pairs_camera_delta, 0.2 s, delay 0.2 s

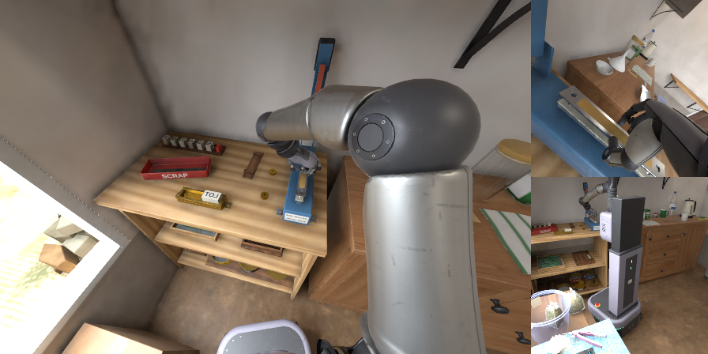R 121 -17 555, 7 55 83, 97 16 -19, 12, tips 14 21 91, 15 55 91, 5 37 53, -8 36 47. Base. Head -7 46. Camera 1282, 0 -70 -72

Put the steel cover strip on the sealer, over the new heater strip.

position x=-1 y=+2 z=+2 grip=-12 thumb thumb_x=+0 thumb_y=+5 thumb_z=-2 index index_x=+1 index_y=-6 index_z=-2 middle middle_x=+0 middle_y=+0 middle_z=+0 ring ring_x=+0 ring_y=+0 ring_z=+0 | base forward=+0 left=+0 turn_left=+0.0 | head pan=-0.1 tilt=+0.0
